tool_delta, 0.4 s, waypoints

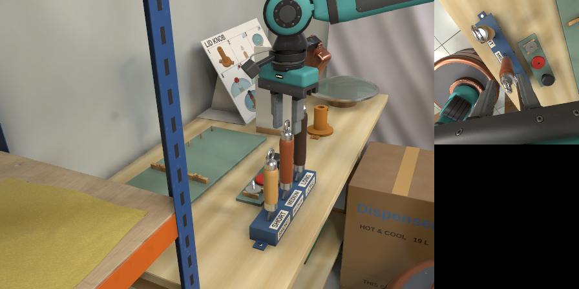R 120 341 772, 0 100 0, -68 0 73, 36. Camera 545, -3 44 90, 100 6 0

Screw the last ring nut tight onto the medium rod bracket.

R493492448500500500540
